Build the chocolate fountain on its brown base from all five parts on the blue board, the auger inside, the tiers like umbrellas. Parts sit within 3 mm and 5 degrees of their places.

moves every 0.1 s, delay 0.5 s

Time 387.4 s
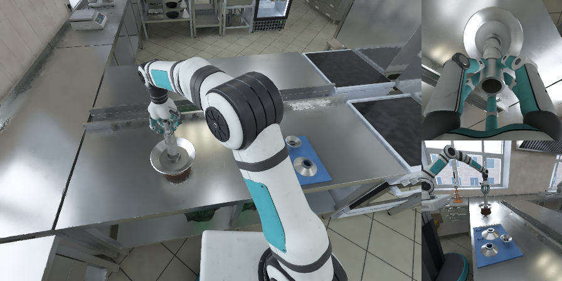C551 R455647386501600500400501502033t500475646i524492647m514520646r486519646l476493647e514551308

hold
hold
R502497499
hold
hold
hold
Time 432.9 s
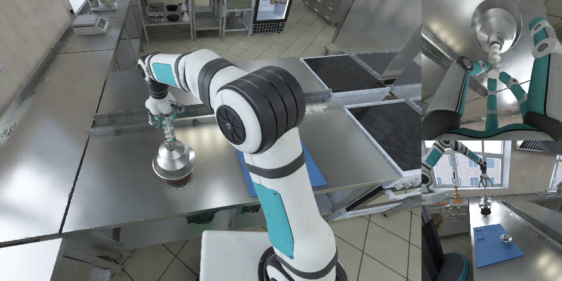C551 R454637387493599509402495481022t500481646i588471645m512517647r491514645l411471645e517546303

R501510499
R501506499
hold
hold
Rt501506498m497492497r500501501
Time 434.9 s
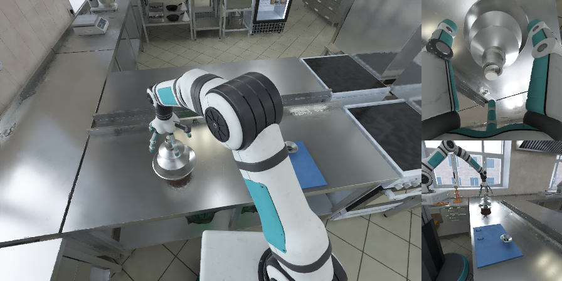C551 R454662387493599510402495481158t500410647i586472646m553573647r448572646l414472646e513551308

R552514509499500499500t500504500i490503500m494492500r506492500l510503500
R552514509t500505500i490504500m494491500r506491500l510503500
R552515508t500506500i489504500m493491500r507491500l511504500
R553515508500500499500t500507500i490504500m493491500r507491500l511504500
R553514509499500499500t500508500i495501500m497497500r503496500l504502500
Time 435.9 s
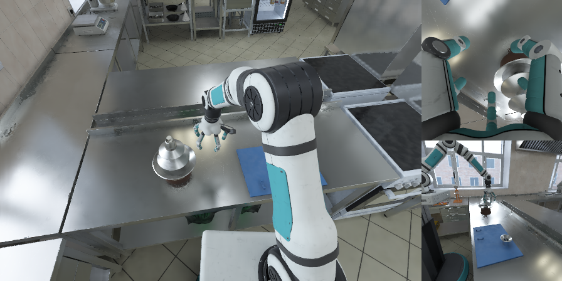C551 R501676396494600507402496481106t500435647i556482647m535548647r466547647l444482647e529550315

R552515509500500498500i496501499m497496499r503497499l505501499
R552514509499500499500t500501500i501500500m500500499r500501500l499500500
R553514509t500501500m500501500
R553515509500500499500l497499500
R552515508
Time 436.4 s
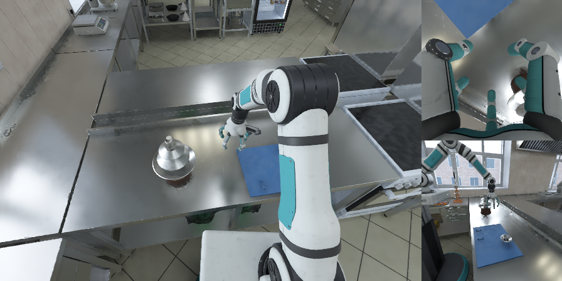C551 R530685402495600505402496481097t500440647i551483647m533545647r468544647l448483647e540554322

R552514509499501499500
R552514509
R552515509500500498500
R552515509500500498500
R551515508499500499500
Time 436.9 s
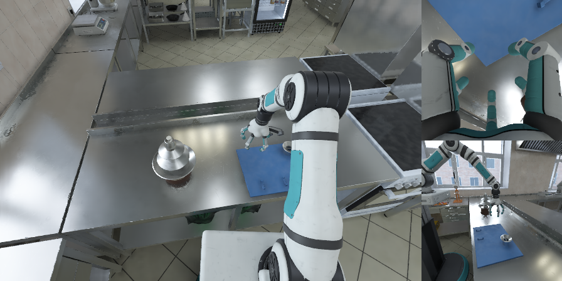C551 R558694408497600503402498480095t500444647i552483647m532545647r468544647l447483647e553561330

R551515509
R551515509500500499500
R548513508
R537510506500500499500
R525506504
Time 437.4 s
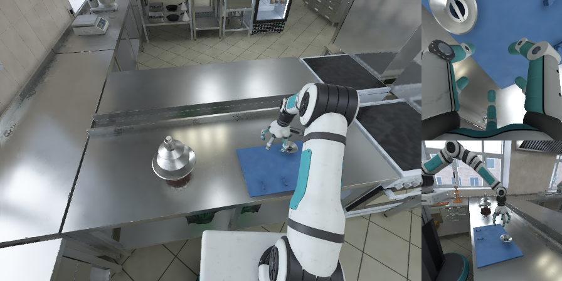C551 R584701413498600502402499481095t500444647i552483647m532545647r468545647l447483646e566573336

R511502501500500499500
hold
R499499499
hold
R499502499
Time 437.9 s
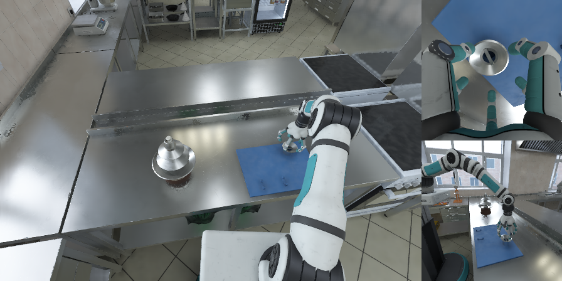C551 R611710419499600500402499481095t500444647i552483647m532545647r468545647l447483646e579590339

R498511499500501499500
R498520499t500503500i498501500m499498500r501498500l502501500
R498527499t500506500i494502500m497495500r504495500l506502500
R499528499t500509500i491503500m495492500r505492500l509503500
R500523499t500510500i489503500m493491500r507491500l511503500
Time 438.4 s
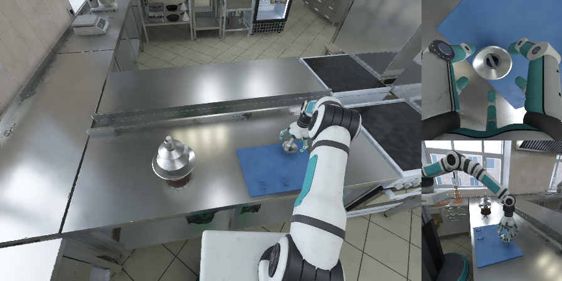C551 R613710419500600500402500481095t500444647i552483647m532545647r468545647l447483646e580592339

R500515499t500511500i489503500m493491500r507491500l511504500
Rt500511500i489504500m493490500r507491500l511504500
R500500499t500511500i489504500m493490500r507490500l511504500
R500499499t500511500i489504500m493490500r507490500l511504500
Rt500506500i495502500m497496500r503495500l505501500
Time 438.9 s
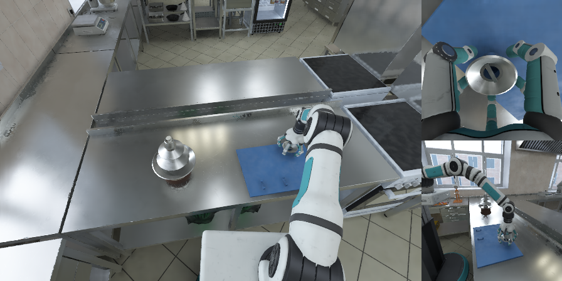C551 R612723419500600500402500482082t500451647i546485647m529540647r471539647l453485647e580600341

Rt500506500i495502500m497496500r503496500l505501500
Rt500503499i496501499m497496499r502497499l503501499
Rt500508496i488503495m492489495r508490495l511504495
Rt500514493i481506490m488483490r512483490l518506491
Rt500516493i478507489m486481488r514481488l521507490
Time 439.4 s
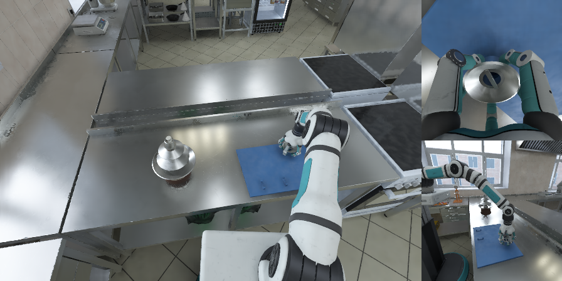C551 R612726419500600500402500482048t500468647i531490647m519526647r481526647l469490647e581604342

Rt500515494
Ri480506490
R500497499r513482490
R500490499l519508490
R500481499
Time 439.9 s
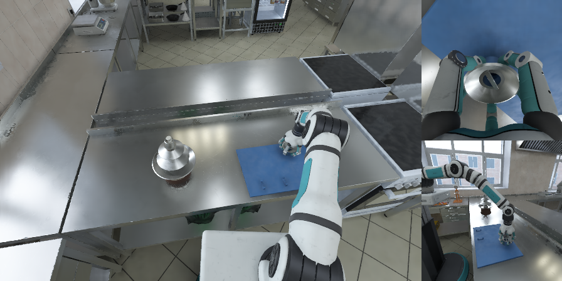C551 R612726419500600500402500482044t500470646i529491646m518525647r482525647l471490646e581604342

R500472499
R499469499i482506492
R500473499
R500481499
R500490499
hold
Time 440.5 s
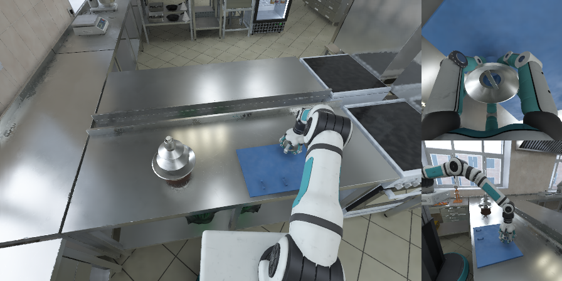C551 R612721419500600500402500482043t500471646i527491645m518524647r483524646l471491646e580600341

hold
hold
hold
hold
R499499499t500514493m485482489l519509490
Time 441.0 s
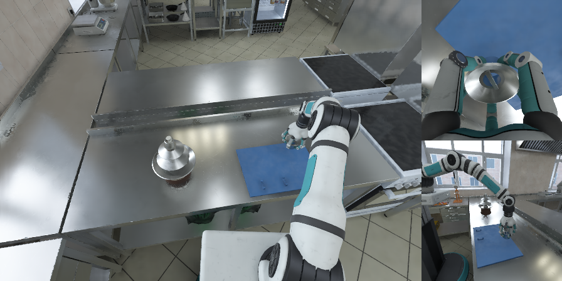C551 R612711419500600500402500482043t500471646i527491645m518524647r483524646l472491646e580592340

R498499499
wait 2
R490494497
R478490494
R465484492
R455480490
R451478489i483506493l519510490
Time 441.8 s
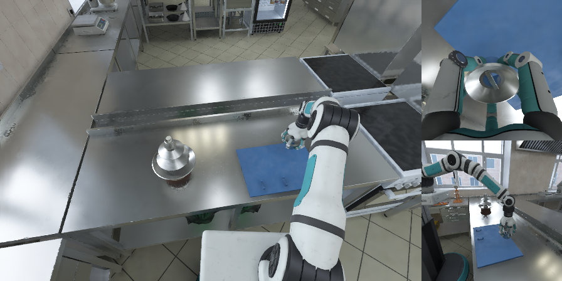C551 R612711419500600500402500482043t500471646i527491645m518524647r483524646l471491646e579592340

R450479489
R451479489499500501500
R451478489
R451478489
R451479489
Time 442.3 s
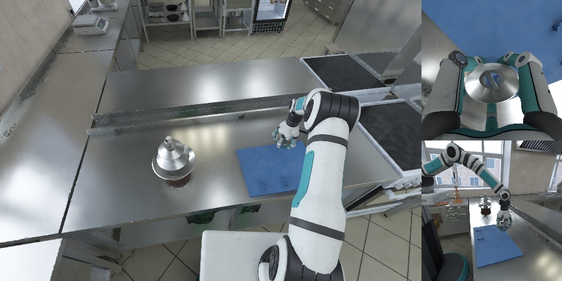C551 R595704415501600500402501482043t500471646i527491645m518524647r483524646l471491646e572581338

R451479489m484482488r513481489
R451478489
R451478489
R452479489
R452479489
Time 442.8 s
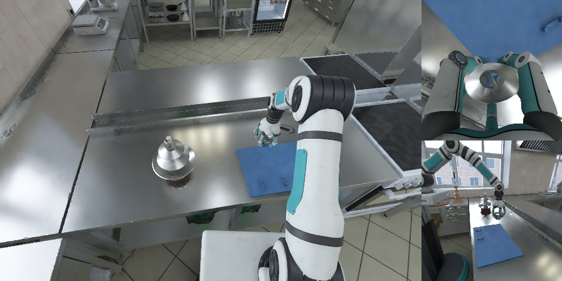C551 R570694410500600500402500482043t500471646i527492646m518525647r483524646l471491646e558566332

R452479489
R452479489499500501500
R452479489
R452478490
R452478489
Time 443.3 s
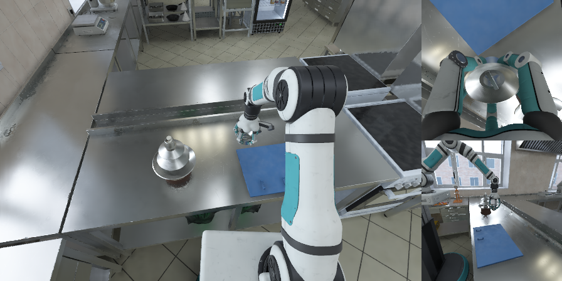C551 R543683404501600500402500482043t500472646i527492646m518525647r483524646l471491646e546556325

R452479489
R452478489500500502500
R452478489
R452479489
R452479489
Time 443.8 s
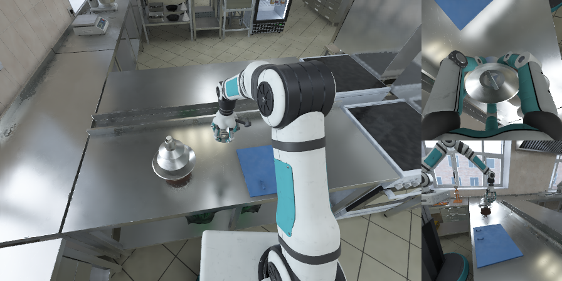C551 R515671399500600499402500482043t500472646i527492646m518525647r483524646l471491646e535550317

R452479489t500513494i484505493m484482487l519511489
R452478489
R453479489
R457482490
R463487492499500501500
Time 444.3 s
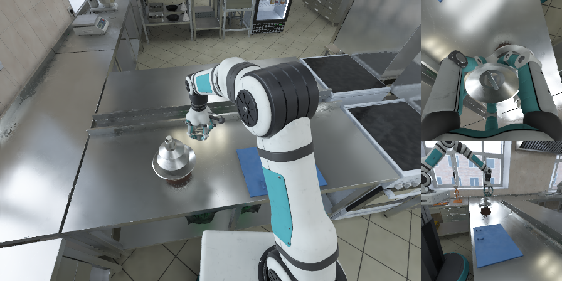C551 R488660393499600499402499482043t500472646i527492646m518525647r483524646l471491646e526548312

R476498494
R489509496
R497507498
hold
hold
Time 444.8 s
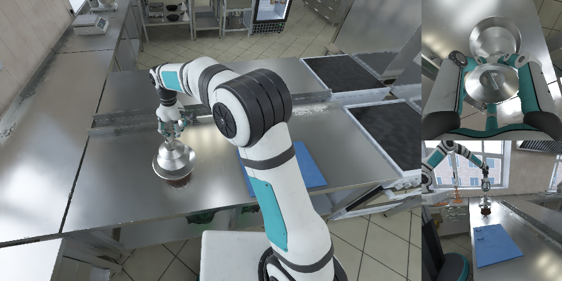C551 R460649387499600499402499482043t500472646i527492646m518525647r483524646l471491646e516550309

hold
R501499499
R502499499
R502499499
Ri485505494m483482487
hold
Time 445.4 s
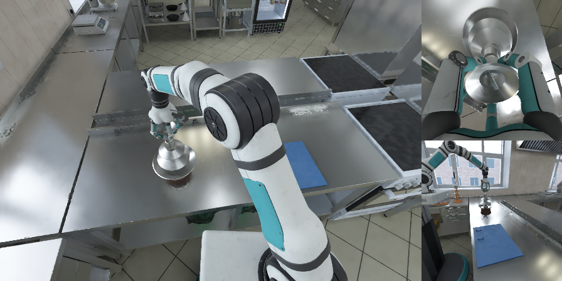C551 R454651386498600498402498482043t500472646i527492646m518525647r483524646l471491646e513553310

hold
R502506499
R502513499
R501515499
R501513498
R501511498
R501510499
